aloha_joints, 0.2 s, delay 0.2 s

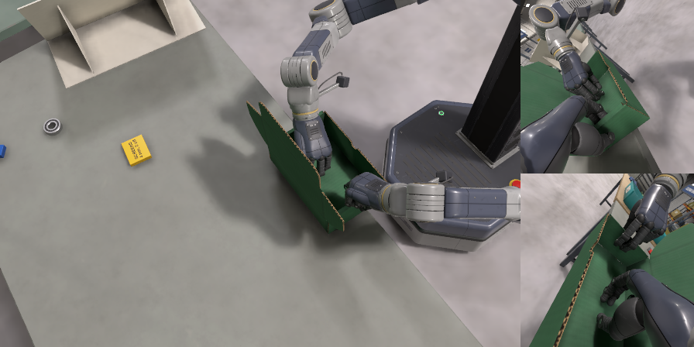R joints 20 73 -54 67 78 -79 -46, 602 -45 818, 18 -2 -98, 20 98 2, 18, tips 15 32 123, 23 63 124, 6 66 125, -10 41 64, -21 39 58. L joints 31 81 -60 65 97 -84 -62, 588 120 849, 19 -4 -98, -1 100 -4, 3, tips 15 -46 123, 23 -63 124, 5 -64 123, -10 -43 56, -22 -42 51. Torso joints 369. Base. Camera 978 465 1989, -20 -42 -88, -83 56 -8
[0.547, 1.411, -1.049, 1.128, 1.694, -1.463, -1.082, 0.03, 0.015, -0.046, 0.123, 0.023, -0.063, 0.124, 0.005, -0.064, 0.123, -0.010, -0.043, 0.056, -0.022, -0.042, 0.051, 0.350, 1.281, -0.947, 1.162, 1.353, -1.383, -0.794, 0.19, 0.015, 0.032, 0.123, 0.023, 0.063, 0.124, 0.006, 0.066, 0.125, -0.010, 0.041, 0.064, -0.021, 0.039, 0.058, 0.369, 0.000, 0.000, 0.000]

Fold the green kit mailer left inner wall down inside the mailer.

[0.536, 1.388, -1.070, 1.126, 1.663, -1.442, -1.086, 0.00, 0.020, -0.084, 0.098, 0.021, -0.050, 0.119, 0.005, -0.048, 0.116, -0.010, -0.043, 0.055, -0.022, -0.042, 0.051, 0.348, 1.267, -0.959, 1.143, 1.347, -1.380, -0.813, 0.24, 0.015, 0.029, 0.124, 0.024, 0.065, 0.125, 0.006, 0.065, 0.125, -0.010, 0.041, 0.065, -0.021, 0.039, 0.059, 0.368, 0.000, 0.000, 0.000]
